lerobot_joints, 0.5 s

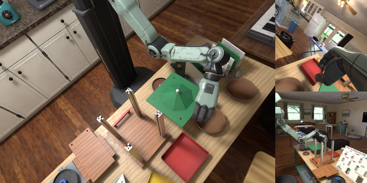R joints 4 37 80 -53 -92 58, 735 -227 182, 6 -33 -94, 22 -92 33, 25, tips 20 34 149, 27 78 150, 5 78 150, -17 79 145. Torso joints 556. Base. Camera 770 -559 915, -43 31 -85, 78 60 -18
{"j1.pos": 4.3, "j2.pos": 36.9, "j3.pos": 80.0, "j4.pos": -52.8, "j5.pos": -91.9, "j6.pos": 57.7, "grip.pos": 21, "thumb_x.pos": 19.6, "thumb_y.pos": 34.1, "thumb_z.pos": 148.8, "index_x.pos": 27.4, "index_y.pos": 77.8, "index_z.pos": 150.0, "middle_x.pos": 5.2, "middle_y.pos": 77.9, "middle_z.pos": 149.9, "ring_x.pos": -16.6, "ring_y.pos": 78.5, "ring_z.pos": 145.0, "t1.pos": 556.2, "forward.pos": 0.0, "left.pos": 0.0, "turn_left.pos": 0.0}

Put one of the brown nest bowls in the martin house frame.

{"j1.pos": -6.0, "j2.pos": 41.5, "j3.pos": 59.3, "j4.pos": -56.8, "j5.pos": -93.6, "j6.pos": 79.4, "grip.pos": 21, "thumb_x.pos": 19.7, "thumb_y.pos": 33.8, "thumb_z.pos": 148.6, "index_x.pos": 27.3, "index_y.pos": 77.8, "index_z.pos": 150.0, "middle_x.pos": 5.2, "middle_y.pos": 77.2, "middle_z.pos": 149.8, "ring_x.pos": -16.6, "ring_y.pos": 78.5, "ring_z.pos": 144.9, "t1.pos": 556.2, "forward.pos": 0.0, "left.pos": 0.0, "turn_left.pos": 0.0}
